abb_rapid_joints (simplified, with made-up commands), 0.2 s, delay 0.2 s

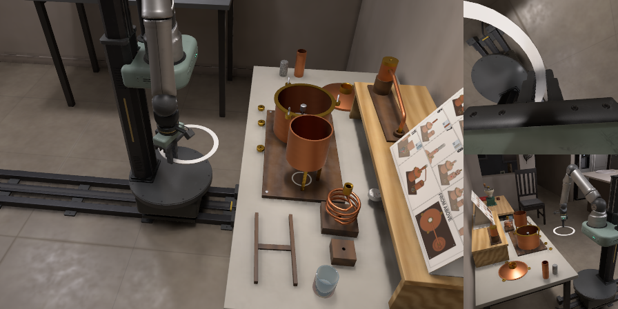R joints 74 45 -2 121 7 15 -59, 143 -405 721, 0 1 -100, -39 -92 -1, 16. Torso joints 490. Base. Camera 431 -1342 1596, -7 74 -67, 99 10 1
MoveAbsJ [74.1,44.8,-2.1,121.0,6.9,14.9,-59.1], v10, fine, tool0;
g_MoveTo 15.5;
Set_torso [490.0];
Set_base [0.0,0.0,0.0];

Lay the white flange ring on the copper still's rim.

MoveAbsJ [59.9,34.3,-5.3,121.7,8.3,25.1,-55.2], v400, fine, tool0;
g_MoveTo 0.0;
